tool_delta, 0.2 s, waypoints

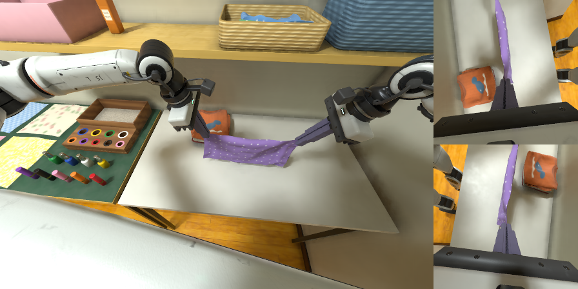R 275 365 300, -27 94 23, 10 -21 97, 3. L -39 365 334, 29 94 16, -10 20 -97, 2. Base. Head 14 52. Camera 1361, 0 79 62, 100 0 0

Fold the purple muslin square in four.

R500500500500500500497 L500500500500500500498 B500500500
